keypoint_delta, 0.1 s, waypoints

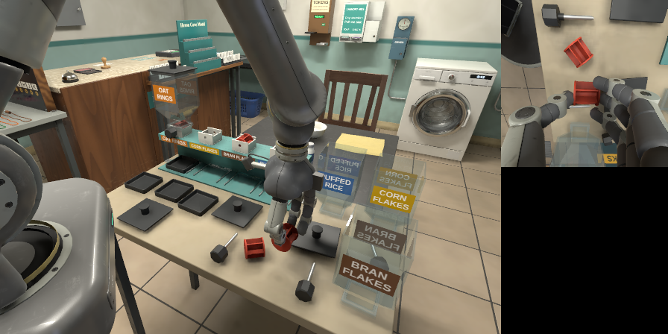R 76 408 468, 0 100 0, 51 0 86, 39, tips 0 -29 176, 30 22 177, 0 34 179, -30 22 177. Base. Camera 512, 0 48 88, 100 0 0

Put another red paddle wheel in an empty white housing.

R499457522507500513491500485t500507498i500501501m500485496r500501501 B501500500
